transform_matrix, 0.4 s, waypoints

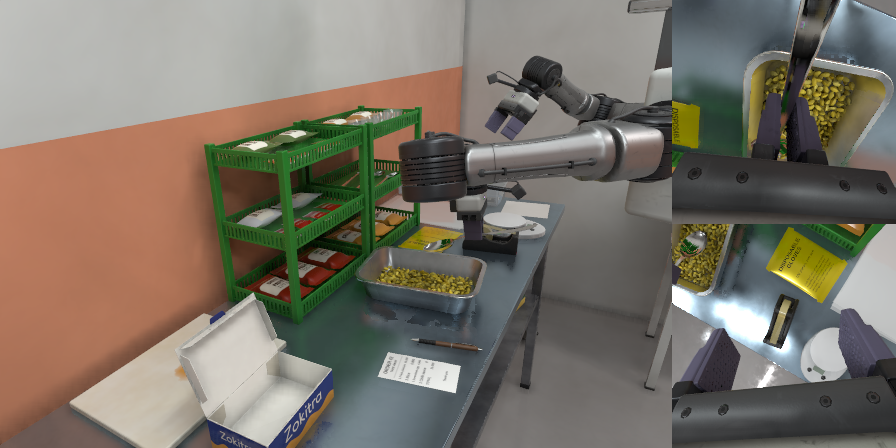R 472 11 340, 31 49 -82, 86 -51 1, 94. L 341 274 149, -8 -8 -99, -48 88 -3, 10. Camera -265 1092 566, 76 -54 -36, -59 -81 -5
right matrix: 0.409 0.860 0.306 0.472 0.706 -0.511 0.491 0.011 0.578 0.015 -0.816 0.340; gripper: 0.094
left matrix: -0.874 -0.480 -0.083 0.341 -0.474 0.877 -0.079 0.274 0.110 -0.030 -0.993 0.149; gripper: 0.010

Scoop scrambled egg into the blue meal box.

right matrix: 0.410 0.859 0.306 0.473 0.706 -0.511 0.491 0.011 0.578 0.015 -0.816 0.340
left matrix: -0.804 -0.494 -0.330 0.323 -0.448 0.869 -0.210 0.312 0.391 -0.022 -0.920 0.146; gripper: 0.000
